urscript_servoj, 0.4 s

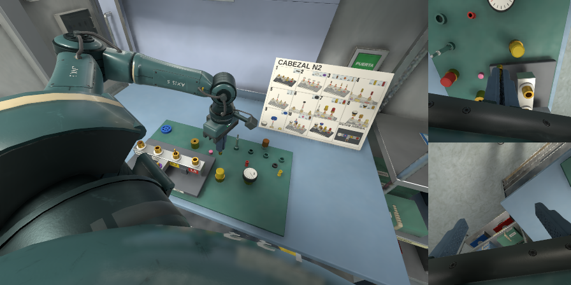R joints 116 56 -94 121 -68 98 -114, 358 -214 330, 0 0 -100, 0 100 0, 110. L joints 96 75 -111 118 -96 77 -38, 372 339 131, 0 1 -100, -99 -14 0, 4. Torso joints 494. Base. Head 47 46. Camera 84 59 563, 47 51 -72, 73 -68 0
servoj([2.0304, 0.9859, -1.6427, 2.1164, -1.1901, 1.7036, -1.9944]) # right
rq_move(0) # right
servoj([1.6768, 1.3109, -1.9318, 2.0669, -1.6812, 1.3369, -0.6674]) # left
rq_move(247) # left
set_torso([0.494])
set_base([0.000, 0.000, 0.0000])
set_head([0.8233, 0.7989])

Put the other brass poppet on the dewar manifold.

servoj([2.0303, 0.9852, -1.6430, 2.1153, -1.1909, 1.7038, -1.9950]) # right
servoj([1.7020, 1.6100, -1.8876, 2.2675, -1.6958, 1.4385, -0.7654]) # left
rq_move(255) # left
set_base([0.000, 0.000, -0.0001])
